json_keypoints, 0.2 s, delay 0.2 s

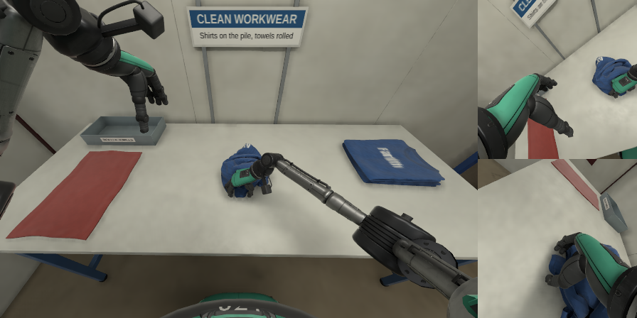R 487 -7 815, 0 0 -100, 10 99 0, 58, tips 16 10 125, 23 84 125, 6 84 125, -10 40 66, -22 39 60. L 443 190 1213, 0 0 -100, -100 0 0, 96, tips 15 12 123, 21 -106 124, 4 -106 125, -13 -107 122, -28 -104 102. Base. Head 0 43. Camera 99 0 1408, 71 0 -71, 0 -100 0
{"right": {"points": [486.5, -7.0, 934.5, 482.8, -45.7, 814.4, 491.0, 32.2, 814.6], "thumb": [15.7, 10.2, 124.6], "index": [23.5, 83.6, 125.4], "middle": [6.1, 83.5, 125.0], "ring": [-9.6, 40.3, 66.0], "little": [-21.5, 38.7, 59.8]}, "left": {"points": [443.1, 190.3, 1333.3, 384.6, 190.4, 1213.6, 500.6, 190.5, 1213.1], "thumb": [15.1, 12.0, 123.1], "index": [21.1, -105.7, 124.2], "middle": [4.0, -106.2, 125.3], "ring": [-12.5, -106.9, 121.6], "little": [-28.1, -104.4, 102.2]}, "base": [0.0, 0.0, 0.000], "head": [-0.001, 0.750]}

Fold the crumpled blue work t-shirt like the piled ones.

{"right": {"points": [486.5, -7.1, 934.1, 483.5, -41.0, 814.0, 490.7, 27.7, 814.3], "thumb": [14.5, 15.3, 124.6], "index": [23.5, 78.6, 125.4], "middle": [6.1, 78.5, 125.0], "ring": [-9.7, 40.5, 65.4], "little": [-20.7, 39.3, 59.5]}, "left": {"points": [442.6, 190.5, 1333.6, 384.2, 190.6, 1213.8, 500.2, 190.6, 1213.4]}, "head": [-0.003, 0.749]}
